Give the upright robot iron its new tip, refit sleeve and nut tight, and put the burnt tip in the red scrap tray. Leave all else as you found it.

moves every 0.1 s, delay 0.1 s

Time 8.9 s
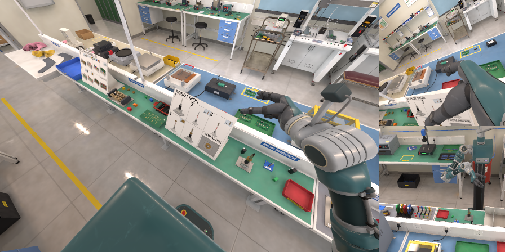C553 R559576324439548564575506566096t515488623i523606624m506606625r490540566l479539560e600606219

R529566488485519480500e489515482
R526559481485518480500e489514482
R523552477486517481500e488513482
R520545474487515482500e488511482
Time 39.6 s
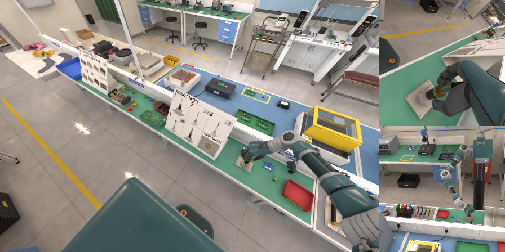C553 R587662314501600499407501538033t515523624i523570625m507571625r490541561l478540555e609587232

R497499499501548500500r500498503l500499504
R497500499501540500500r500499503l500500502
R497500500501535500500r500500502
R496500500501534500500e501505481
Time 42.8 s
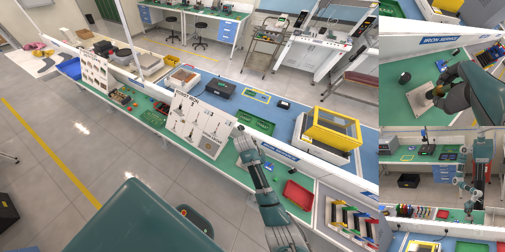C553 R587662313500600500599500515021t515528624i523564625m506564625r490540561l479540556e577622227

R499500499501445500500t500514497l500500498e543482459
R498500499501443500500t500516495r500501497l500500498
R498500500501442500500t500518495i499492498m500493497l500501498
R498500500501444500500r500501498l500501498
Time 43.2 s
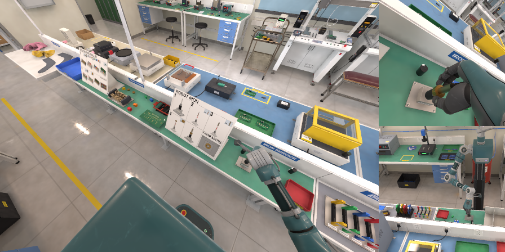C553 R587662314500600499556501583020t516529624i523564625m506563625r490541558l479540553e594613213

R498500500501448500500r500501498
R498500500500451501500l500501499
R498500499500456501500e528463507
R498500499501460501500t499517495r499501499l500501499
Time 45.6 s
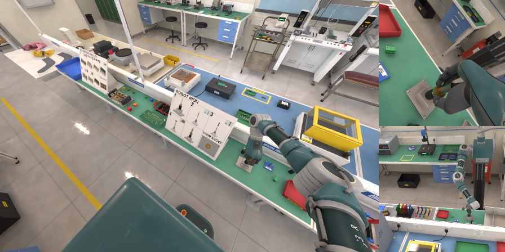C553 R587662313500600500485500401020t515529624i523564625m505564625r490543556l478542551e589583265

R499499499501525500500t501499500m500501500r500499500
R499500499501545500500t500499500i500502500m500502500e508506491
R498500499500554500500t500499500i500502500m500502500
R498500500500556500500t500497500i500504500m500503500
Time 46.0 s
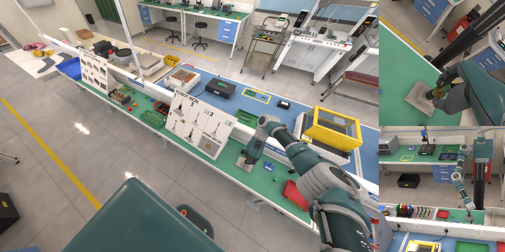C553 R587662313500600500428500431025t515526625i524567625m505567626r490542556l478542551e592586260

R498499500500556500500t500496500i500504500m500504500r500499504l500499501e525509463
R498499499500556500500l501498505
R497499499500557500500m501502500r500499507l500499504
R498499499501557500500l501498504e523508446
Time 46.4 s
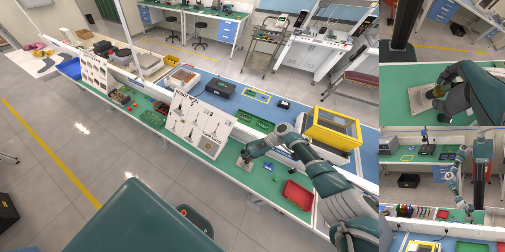C553 R587662313501600499400501507032t515523624i524570625m506571626r490540562l478540555e603590242

R498499500501557500500r500500504l501498503
R497499500501555501500r500500502l501499503
R497499500501550501500r500500502
R497499500501544500500r500500502
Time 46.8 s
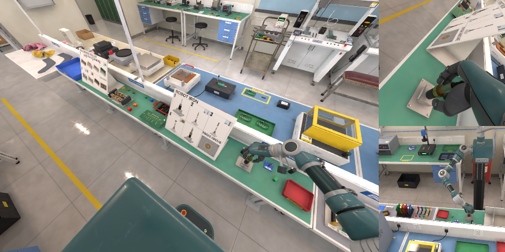C553 R587662314500600499434501575033t515523624i524570625m506571626r490540565l479539558e610592222

R496499500501541500500l500500501e503503475
R496499500501540500500l500500501e493517476
R497499500501540500500e484529478
R498499500500541499500
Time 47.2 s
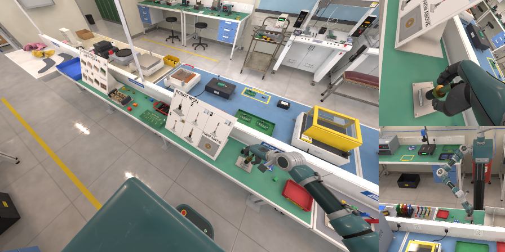C553 R587662313499600499479501598033t515523624i524570625m506571626r490540566l479539559e607597212

R498499500500544499500
R498499501501547499500
R499499501500552499500
R499499501500555500500
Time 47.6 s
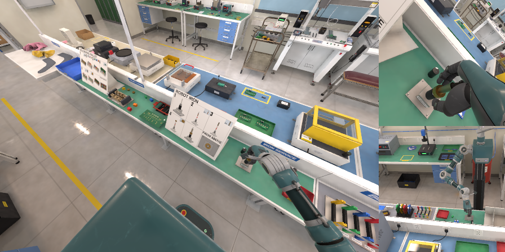C553 R587662314499600500555500583033t515523624i524570625m507571626r490540566l479539559e596611211

R498499500500556499500
R498500500499557499500e457524537
R498500500498557500500
R498499500498553500500
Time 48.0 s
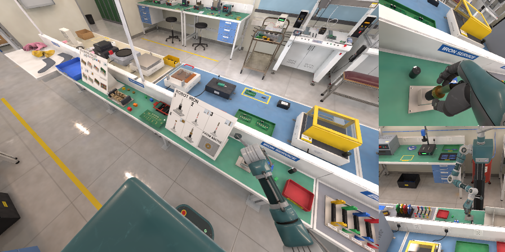C553 R587662314499600501597501526033t515523624i524570625m507571626r490540566l479539559e578622225

R497500499498533499500
R497500499499513499500
hold
hold
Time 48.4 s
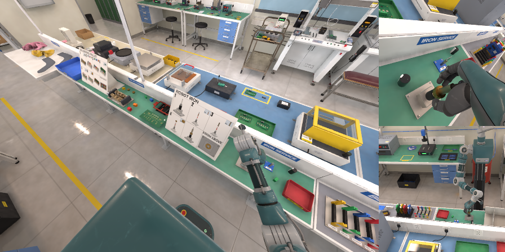C553 R587662313500600501600500495033t515523624i524570625m507571626r490540566l479539559e571623232

Rt500503500i500497500m500497500
Rt500506500i500495500m500494500
R498499500i500495500
Rt500505500i500495500m500494500
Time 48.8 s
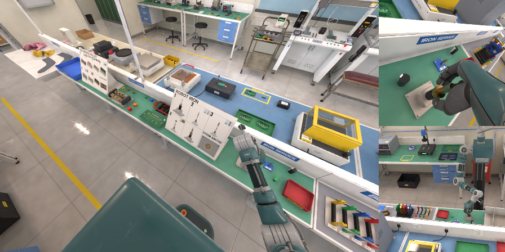C553 R587662313500600500600500496024t515527625i524566625m506566626r490540566l479539559e571623232

Rt500503499i500499500m500498499
Rt501509498i499497499m500496498r500500498l500501499
Rt501515496i499495498m499494497r500500497l501500497
Rt501516495i499494498m499493497l501501497
R499499500500496500500t501517495i499493498m499492497r500500497
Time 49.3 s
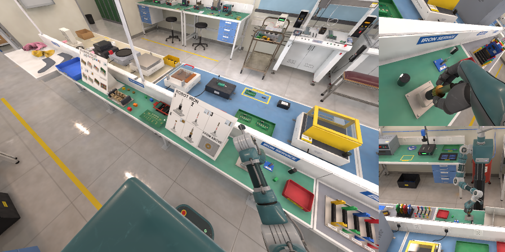C553 R587662313500600500600500496020t515529624i523564625m506565625r490540564l479539557e571623232

R500499500500479500500t501513497i499494499m500493498r500500497l501501498e518497484
R500499499500460500500t501512497l500500498
R499499499501451500500t501514496r500500497l500500498
R499500499501449500500t501517495i499494498m500493497l500500498e540481463
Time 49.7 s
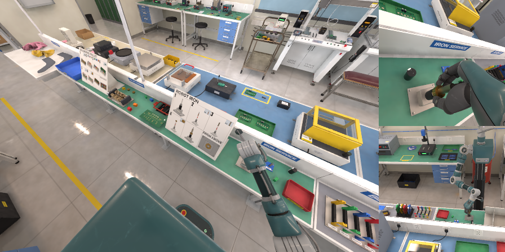C553 R587662313500600500590500543020t516528625i523564625m506564625r490540561l479540554e582621221

R498500500501448500500t500519494i499492497r500501497l500501498
R498500500500448500500l500501498
R498500500500448500500m500493497r500501498l500501498
R498500500501449500500t500518495m500492497r500501498
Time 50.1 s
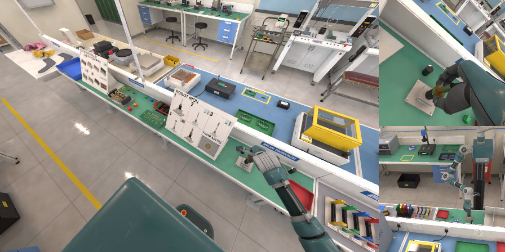C553 R587662314500600499536501593020t515529624i523564625m506564625r490541558l478541552e598610211

R498500499501453501500
R498500499501456501500
R498500500501459501500t500517495r499502499l500501500e522469513
R499500500500461500500
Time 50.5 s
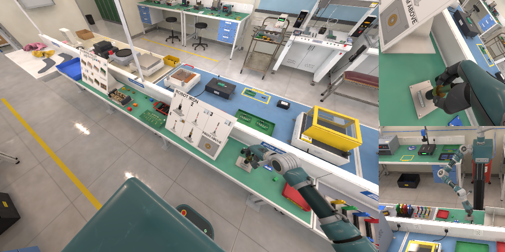C553 R587662314500600500465501594020t515529624i523564625m506564625r490543556l478542551e608596213

R500499500500462500500
R499499500501460501500
R499499500501457501500
R499499500500454500500
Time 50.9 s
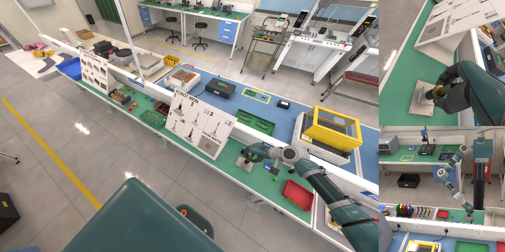C553 R587661314500600500418500557020t515529624i524564625m506564625r490543556l478542551e609593223

R499500500500451500500
R499499500500449500500
R498499500500448500500
R498500500499448499500e478488553
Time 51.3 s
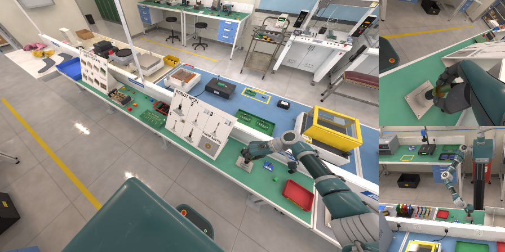C553 R587661314499600501401500486020t515529624i524564625m506564625r490543556l478542551e602592241

R498499500499449499500
R498497500499460499500e480487538
R498496499499480500500
R499495499
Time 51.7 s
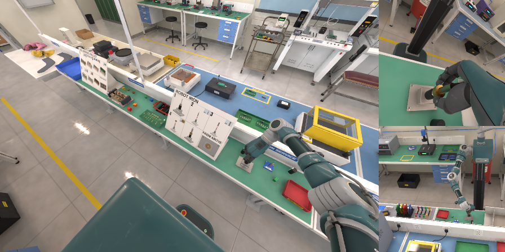C553 R587661313499600501417500444020t515529624i524564625m506564625r490543556l478542551e596587255

R499497499499499499500
hold
hold
hold
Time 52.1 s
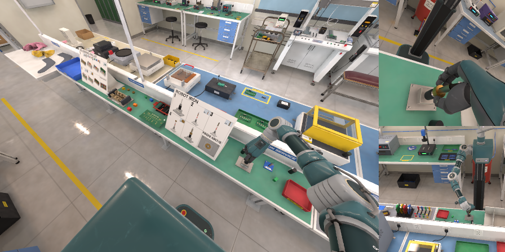C553 R587660313500600500417500444020t514529624i524564625m506564625r490543556l478542551e596587256

R498499499t500509497i499496499m500496498
Rt499500500i500499500m500499500
Rt500499500i500501500m500501500
Rt500499500i500502500m500501500
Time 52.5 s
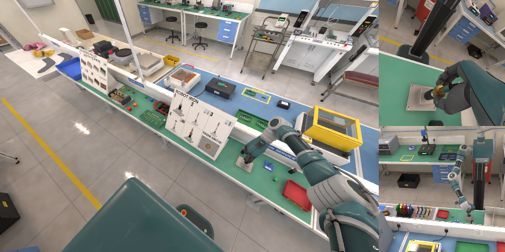C553 R587660313500600500417500444023t513527625i524564625m506565626r490543556l478542551e596587255

Rt501499500i500503500m500502500
Rt501498500i500503500m500503500
Rt500497500i500503500m500503500
Rt500497500i500501500m500503500r500499501l500499501
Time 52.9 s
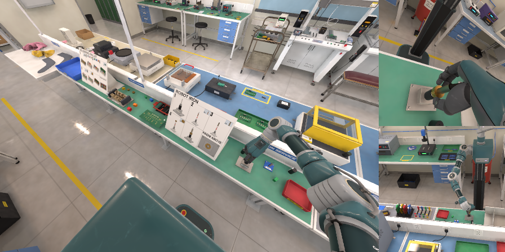C553 R587660313500600500417500444028t514525624i524568625m506568626r490543556l478542551e596587255

Ri500501500r500500503l500500503
Rt501499500i500501500r500499504l500499504
R499499499500511500500r501497505l501498506
R498499499500532500500r500498506l501498503
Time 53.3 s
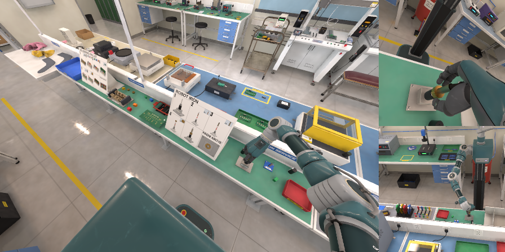C553 R587660313500600500411500454031t515524624i524569625m506570626r490541561l478540556e597587254

R499499498500547500500r500500504l500499502e523508460
R499499498501551500500r500501503l500500502
R498498499501552500500r500500502
R497498500500553500500
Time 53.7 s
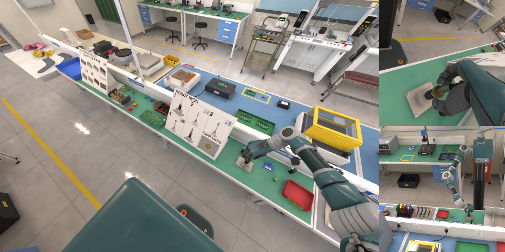C553 R587660313501600500404501528031t515524624i524569625m506570626r490541565l478540559e606591235

R498498500500551500500e514501455
R498498500501548501500l501499501
R498499500501545500500
R497499499500543500500e501505472
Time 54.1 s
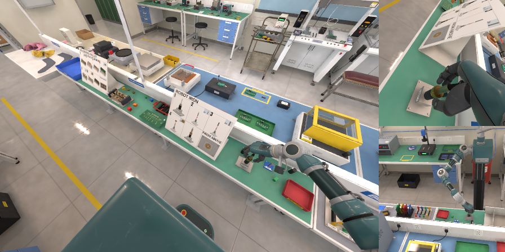C553 R587659314501600499444501583031t515524624i524569625m506570626r490540566l479539560e611590219

R496498500501541500500e490521474
R497498501501541500500e478537476
R499499500501543500500e470543482
R500497499500541500500
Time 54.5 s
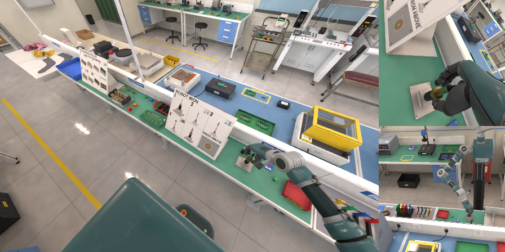C553 R587659314499600500502500600031t515524624i524569625m506570626r490540566l479539560e603603210

R499492499500532499500
R499487500500524499500
R499486500500520499500
R499488500500516499500
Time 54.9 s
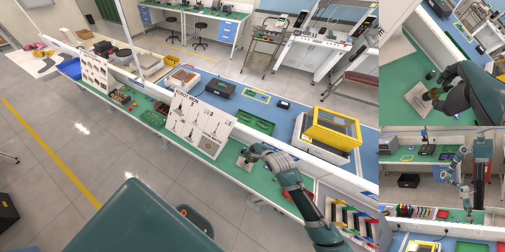C553 R587654314499600501533500594031t515524624i524569625m506570626r490540566l479539560e597610209

R498493500499509499500
hold
R499500500500500500500
R499500499
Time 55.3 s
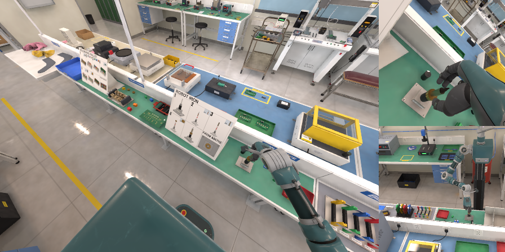C553 R587653314500600500541500591031t515524624i524569625m506570626r490540566l479539560e596611210

hold
Rt500505500i500497501m500495500
Ri500496501m500494500
Rt500505500i500495500m500494500
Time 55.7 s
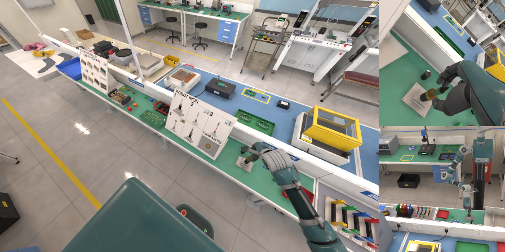C553 R587653314500600500541500591023t515528624i524567626m506565626r490540566l479539560e596611210

Rt500505500i500493500m500494500
Rt500504500i500493500m500494500
Rt500504500i500494500m500494500
Rt500504500i500493500m500494500
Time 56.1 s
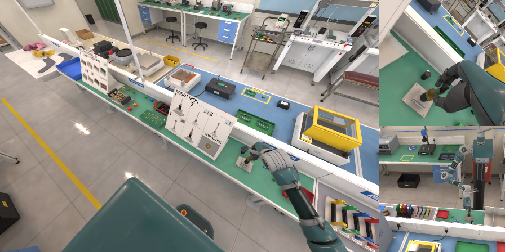C553 R587653314500600500541500591011t515532624i524559626m506558626r490540566l479539560e596611210

Rt500505500i500493500m500494500
Rt500505500i500493500m500494500
Rt500504499i499497499m500498499
Rt501510497i498495497m500496497r500500499l500500498
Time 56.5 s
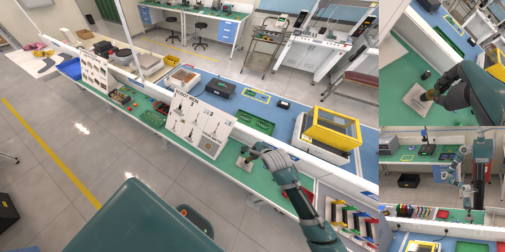C553 R587653314500600500541500591007t515533625i524555627m506555627r490540566l479539560e596611210

Rt501515494i498493496m500494495r500500497
Rt502516494l501500497
R498497500i498492497r500500497l501501497
R498495500m499493497r500500497
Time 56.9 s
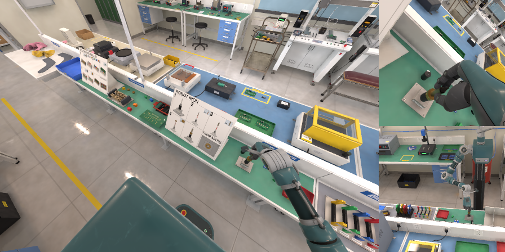C553 R587652314500600500541500591005t515535624i524556626m507556625r490540562l479540556e596611210

R499494500l501500498
R499496500r500500497l500500498
R499495500
R498494500i498491496r500501497l500500498
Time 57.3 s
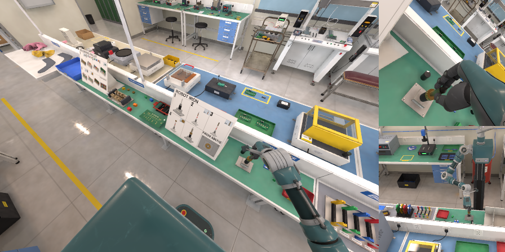C553 R587651313500600500541500591005t515535624i524556626m506555625r490540559l479540554e596611210

R498493500
R498491499m500494497r500501498l500501498
R499481500
R499470500
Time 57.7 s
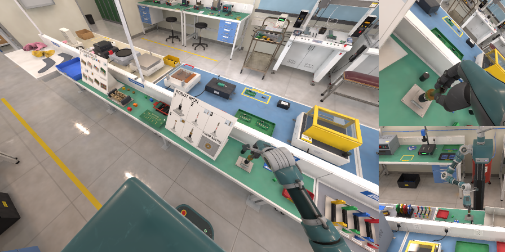C553 R587647314500600501541500591005t515535624i524556626m506555625r490541557l478540552e597610211

R498464499499499500500r499501499l500501499
R498464499
R498466500
R498473500
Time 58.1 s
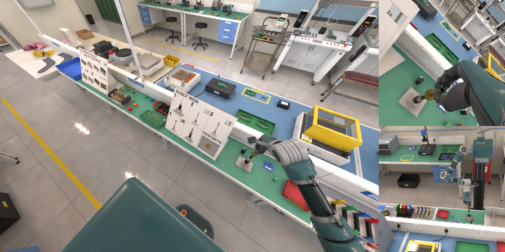C553 R587630314500600500540500592005t515535624i524556626m506555625r490542556l478541551e600606215

R499486500
R499496499
hold
hold
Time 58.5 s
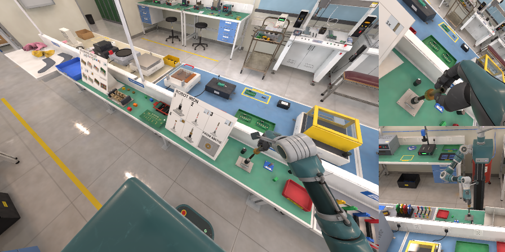C553 R587628313500600500540500592005t515535624i524556626m506555625r490542556l478541551e601605216

R500500485
R502503470
R503514461
R503527463
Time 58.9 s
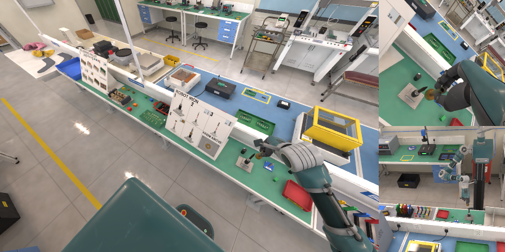C553 R588632301500600500540500592005t515536624i524556626m506555625r490542556l478541551e603604205

R502538470e498496459
R501543478e495498467
R500546484e492503475
R500547488e490506481
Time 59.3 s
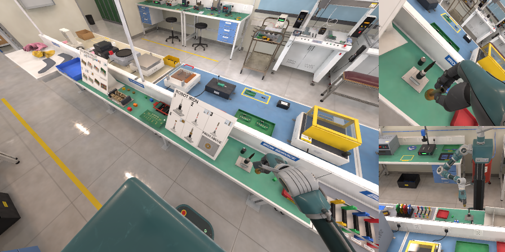C553 R589649293500600500540500592005t515535624i524556626m506555625r490542556l478541551e601604191

R500546493e489509488
R499544496e488511494
R498536499e490510498
R498526500e492507499
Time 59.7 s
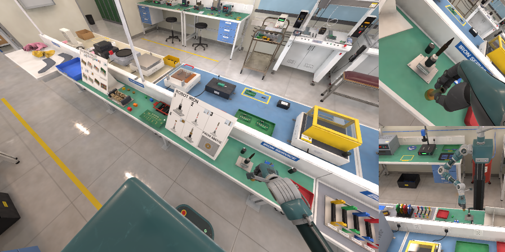C553 R590669291500600499540501592005t515535624i524556626m506555625r490542556l478541551e596609188

R498519500501501500500e494505500
R499514499
R499507499
hold
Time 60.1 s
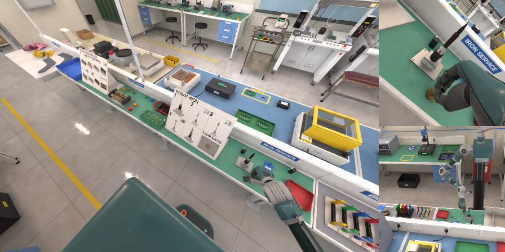C553 R590674291500600500540500591005t515535624i524556625m506555625r490542556l478541551e594610188

hold
R499501500t501507498i499495499m500497499
R499501500500502500500t500501500i500499500m500499500
Rt500499500i500501500m500501500
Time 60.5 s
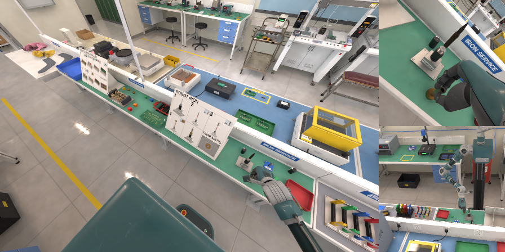C553 R590674291500600501542500591007t515534624i524556626m506555625r490542556l478541551e594611188

Rt500499500i500502500m500502500
R499500500t500498500i500503500m500503500
R498497500t500498500i500503500m500503500
R498486500500499499500t500493500i500508499m500509500r500500503l500500502
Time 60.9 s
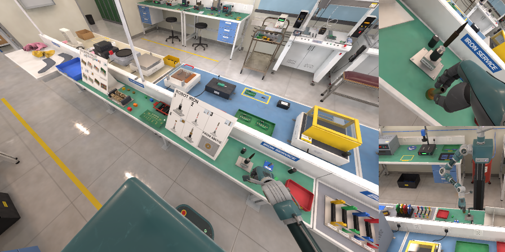C553 R589673291500600500542500591012t515532624i524560626m506558625r490542556l478541551e593611188

R499474499500498499500t500495500r500499504l500499503
R499464499t500497500r501497505l501498506
R499457501r500499505
R498453505500502500500m500501500r500500504l500500503
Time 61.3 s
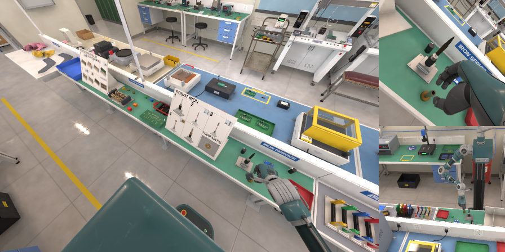C553 R590657291500600501541499591024t515527624i524566625m506566625r490540563l479539557e597607188

R497453510499505500500r500501503l500500502
R496459520499511500500r500500502l500500502
R495467530500516500500r500500502e496513545
R494476535500519500500
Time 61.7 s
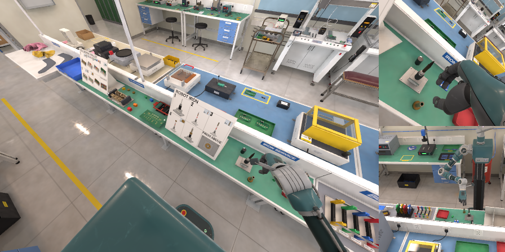C553 R588642299500600500554500584024t515527624i524566625m506566625r490540565l478540559e598609200

R494484536500519500500r500500501
R494497532500517500500
R495510525499514500500
R497523513500509499500
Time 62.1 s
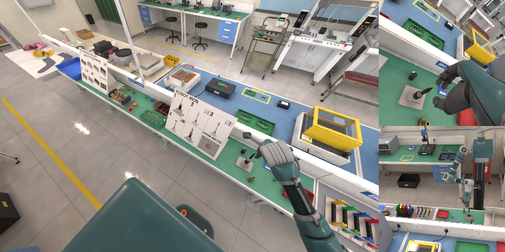C553 R587642313499600500574501567024t515528624i524566625m506566625r490540566l478540559e591615218

R498530504
R499529499
R499523499
R498513500
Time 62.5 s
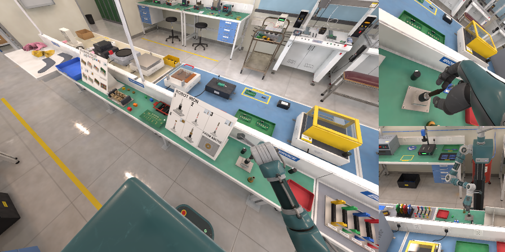C553 R587653313500600500575500566024t515528624i524566625m506566625r490540566l478540559e587618217

R498504500500500500500
hold
R499499500
Rt500503500i499498500m500497500
Rt500505500i499496500m500495500
